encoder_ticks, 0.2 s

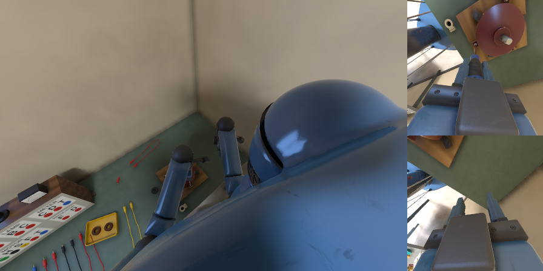R joints 31 -4 117 0 -112 -80, 351 -379 200, 0 0 -100, 75 -66 0, 52. L joints -54 16 94 0 -110 110, 341 -149 216, 0 0 -100, 82 -57 0, 30. Torso joints 817. Base. Camera 86 -45 951, 44 -35 -83, -62 -78 0
2403,1997,3378,2049,770,1136,52,1429,2234,3118,2049,792,3294,30,817,0,0,2048

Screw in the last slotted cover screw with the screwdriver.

2403,1997,3378,2049,770,1136,52,1428,2234,3118,2049,793,3622,20,817,0,0,2048
